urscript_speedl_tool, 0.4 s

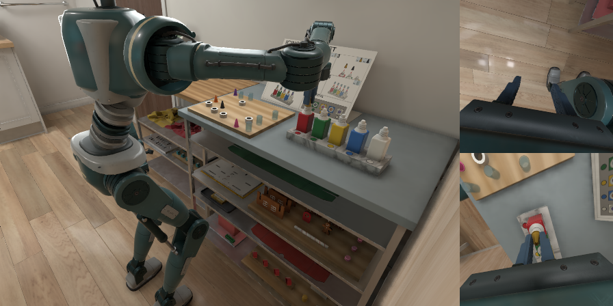R 272 307 839, -1 100 -1, 79 1 62, 15. L -450 847 1082, -1 100 -1, 71 0 -71, 61. Base. Camera 1309, 1 53 85, 100 -1 0

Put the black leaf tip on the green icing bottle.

speedl(in_tool([0.000, 0.000, 0.006, 0.00, 0.00, 0.00]), a=5) # right
rq_move(191) # right
speedl(in_tool([0.000, 0.000, 0.000, 0.00, 0.00, 0.00]), a=5) # left
rq_move(113) # left
set_base([0.000, 0.000, 0.000])
